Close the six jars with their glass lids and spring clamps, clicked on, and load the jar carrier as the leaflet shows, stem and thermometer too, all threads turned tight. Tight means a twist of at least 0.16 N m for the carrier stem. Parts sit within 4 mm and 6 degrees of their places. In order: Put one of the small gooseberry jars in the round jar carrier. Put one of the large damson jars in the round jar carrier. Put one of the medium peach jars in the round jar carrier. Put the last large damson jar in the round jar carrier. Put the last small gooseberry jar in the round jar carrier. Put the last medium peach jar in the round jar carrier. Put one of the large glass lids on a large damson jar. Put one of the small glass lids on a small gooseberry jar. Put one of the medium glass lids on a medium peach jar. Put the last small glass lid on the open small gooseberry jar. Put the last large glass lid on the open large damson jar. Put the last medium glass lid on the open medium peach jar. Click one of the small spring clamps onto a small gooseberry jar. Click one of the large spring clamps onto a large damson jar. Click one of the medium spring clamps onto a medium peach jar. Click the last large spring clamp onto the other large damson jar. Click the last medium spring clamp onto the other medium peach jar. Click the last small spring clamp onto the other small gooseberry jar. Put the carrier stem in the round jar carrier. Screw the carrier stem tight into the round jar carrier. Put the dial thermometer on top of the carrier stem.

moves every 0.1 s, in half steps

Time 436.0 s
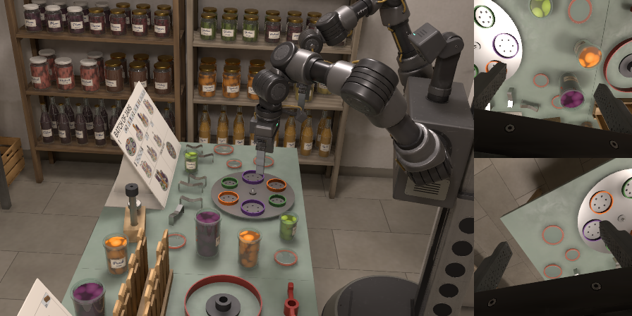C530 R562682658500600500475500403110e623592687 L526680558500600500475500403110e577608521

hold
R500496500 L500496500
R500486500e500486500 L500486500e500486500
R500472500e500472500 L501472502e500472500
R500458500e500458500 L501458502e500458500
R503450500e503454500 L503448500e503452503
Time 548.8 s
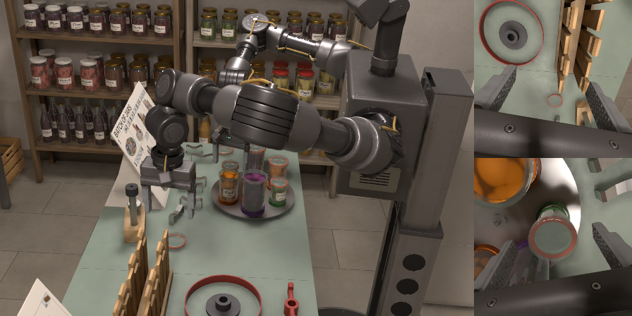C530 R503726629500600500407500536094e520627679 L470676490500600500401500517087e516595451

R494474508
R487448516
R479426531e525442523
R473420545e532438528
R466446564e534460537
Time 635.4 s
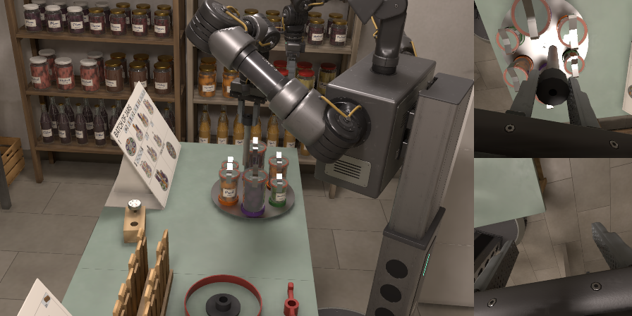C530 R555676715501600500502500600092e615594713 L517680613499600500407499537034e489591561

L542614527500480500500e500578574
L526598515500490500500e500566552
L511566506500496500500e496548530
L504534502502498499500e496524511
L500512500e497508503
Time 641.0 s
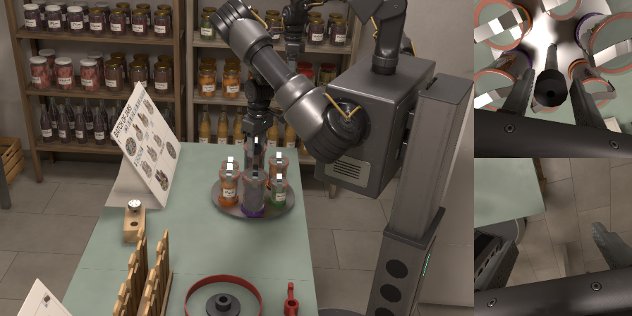C530 R555676715501600500502500600092e615594713 L523706616500600500445500416045e501591578

L500500500500396500500
L500500500500382500500
L499500498500378500500e485514495
L500500500500378500500
L502500499500378500500
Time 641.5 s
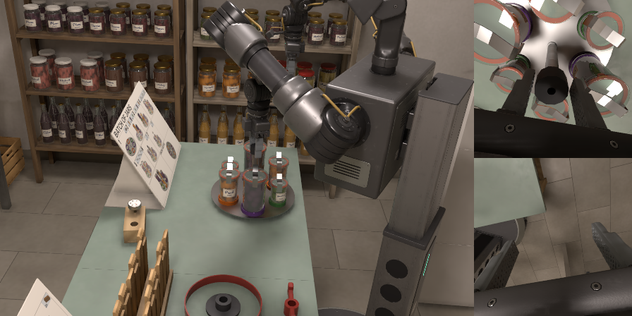C530 R555676715501600500502500600092e615594713 L522706616500600500539500408045e498594577

L502500499501378502500e486514496
L499500498501378502500
L500500500500378500500
L500500500500376500500e487514498
L500500500500376500500
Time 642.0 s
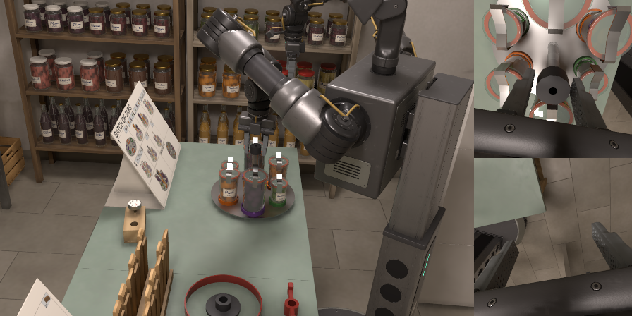C530 R555676715501600500502500600092e615594713 L522706616500600500599500490045e494598576

L500500500500378500500
L500500500500378500500e489514496
L500500500500376500500
L500500500500376500500
L500500500501378502500e490514498
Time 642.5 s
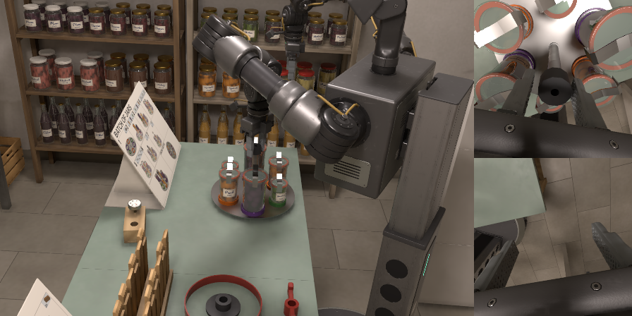C530 R555676715501600500502500600092e615594713 L523706616500600500557500582045e491603575

L500500500501378502500
L502500499500376500500
L502500499500376500500e490516498
L499500498500376500500
L500500500500378500500e493512498
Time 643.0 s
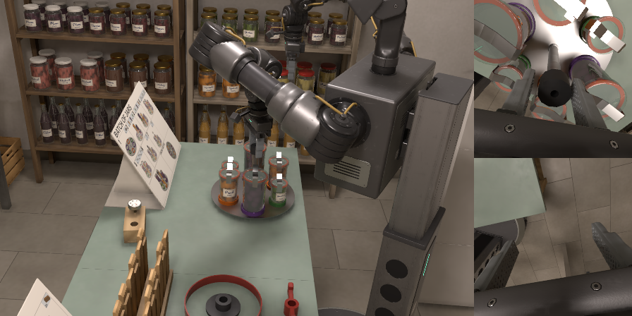C530 R555676715501600500502500600092e615594713 L522706616499600500456500590045e489607575

L500500500502376499500
L500500500500378500500
L499500498500378500500e493514498
L500500500500386500500
L500500500500402500500
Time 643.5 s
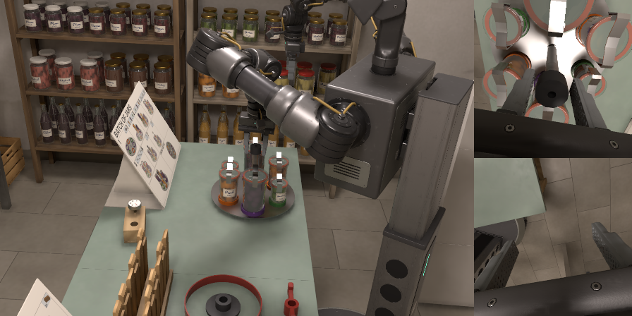C530 R555676715501600500502500600092e615594713 L522706616500600500400500506045e487610574

L501500502500432500500
L500500500500464500500
hold
hold
hold
L500500500500502500460
